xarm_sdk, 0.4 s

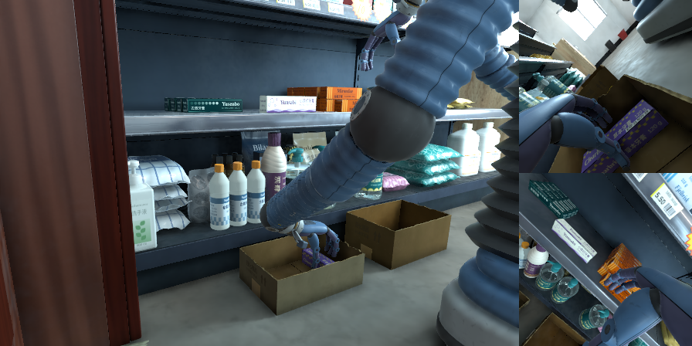R 632 -16 628, 0 0 -100, 100 0 0, 116, tips 15 -27 139, 23 111 142, 6 111 142, -11 112 137. L 610 203 51, 0 -34 -94, 1 94 -34, 61, tips 15 -4 143, 23 -79 143, 6 -79 143, -11 -80 138. Camera -87 844 530, 84 -50 -22, -51 -86 1
right.set_servo_cartesian([631.8, -16.3, 627.9, -179.7, 0.1, 90.0])
right.set_gripper_position(850)
right.move_thumb(15.0, -27.0, 138.7)
right.move_index(23.0, 110.7, 142.2)
right.move_middle(6.0, 111.0, 142.1)
right.move_ring(-10.5, 111.5, 137.5)
left.set_servo_cartesian([609.6, 203.4, 50.8, -159.9, 0.4, 179.4])
left.set_gripper_position(443)
left.move_thumb(15.0, -3.7, 143.3)
left.move_index(23.1, -79.4, 142.6)
left.move_middle(6.1, -79.1, 142.5)
left.move_ring(-10.7, -80.4, 137.5)

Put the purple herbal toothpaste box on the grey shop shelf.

right.set_servo_cartesian([631.7, -16.5, 627.7, -179.7, 0.1, 90.0])
left.set_servo_cartesian([609.9, 204.1, 34.2, -160.1, 0.5, 179.5])
left.set_gripper_position(444)
left.move_thumb(15.0, -3.4, 143.2)
left.move_index(23.1, -79.8, 142.4)
left.move_middle(6.1, -79.6, 142.1)
left.move_ring(-10.7, -80.3, 137.5)
